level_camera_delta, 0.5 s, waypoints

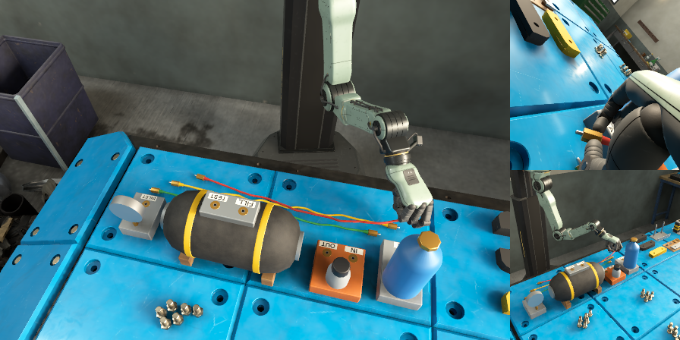R 376 944 531, -5 95 -31, 38 -26 -89, 2, tips 23 41 128, 24 70 130, 8 54 75, -14 52 67. Base. Camera 1790, -2 80 60, 100 3 0

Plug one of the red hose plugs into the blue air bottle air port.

R490482472474460536498t501515493i502488494m500500500r500500500 B500500500
